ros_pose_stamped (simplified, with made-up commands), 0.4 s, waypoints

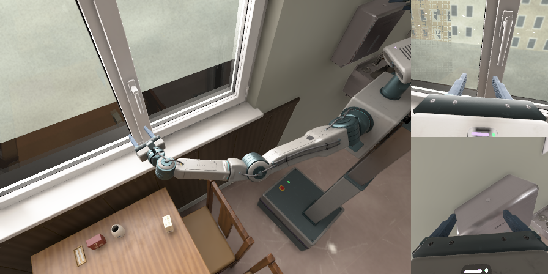R 323 -463 1557, 85 -29 -44, -45 -82 -34, 110. L 602 923 1310, 100 0 0, 0 -100 1, 60. Camera -18 1076 2074, 46 -38 -80, -63 -78 2
right_pose: {position: {x: 0.3232, y: -0.4626, z: 1.5566}, orientation: {x: -0.794, y: 0.296, z: -0.530, w: 0.016}}
right_gripper: {position: 0.1100}
left_pose: {position: {x: 0.6018, y: 0.9230, z: 1.3100}, orientation: {x: 0.707, y: 0.000, z: 0.707, w: 0.003}}
left_gripper: {position: 0.0598}

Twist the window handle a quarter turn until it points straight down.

finished: true
